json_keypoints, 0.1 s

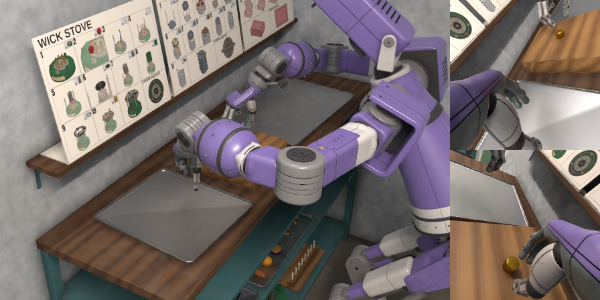R 519 19 120, 2 1 -100, 68 73 2, 33, tips 15 23 124, 24 71 125, 7 71 125, -10 40 64. L 495 341 127, 0 0 -100, -70 71 0, 60, tips 15 -9 124, 24 -84 125, 6 -84 125, -10 -41 66. Base. Camera -150 1377 924, 40 -76 -51, -88 -47 1
{"right": {"points": [517.4, 18.1, 239.7, 501.2, -0.3, 119.3, 537.4, 38.6, 120.2], "thumb": [15.3, 22.9, 124.1], "index": [23.7, 71.0, 125.4], "middle": [6.8, 71.2, 125.2], "ring": [-10.0, 40.4, 63.7]}, "left": {"points": [495.0, 341.8, 247.2, 467.1, 369.7, 127.0, 523.4, 312.9, 127.4], "thumb": [15.1, -8.9, 124.4], "index": [23.7, -83.7, 125.5], "middle": [6.5, -84.0, 125.3], "ring": [-10.2, -40.6, 65.9]}, "base": [0.0, 0.0, 0.000]}

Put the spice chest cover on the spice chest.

{"right": {"points": [505.1, -25.8, 259.3, 487.9, -44.6, 139.0, 524.7, -5.9, 139.6], "thumb": [15.6, 22.2, 124.1], "index": [23.7, 70.7, 125.4], "middle": [6.7, 71.3, 125.2], "ring": [-10.0, 40.2, 65.2]}, "left": {"points": [494.9, 341.5, 247.1, 467.1, 369.3, 127.0, 523.2, 312.8, 127.3], "thumb": [15.2, -8.9, 124.4], "index": [23.7, -83.2, 125.5], "middle": [6.5, -83.4, 125.3], "ring": [-10.2, -40.8, 65.7]}, "base": [0.0, -0.2, 0.000]}
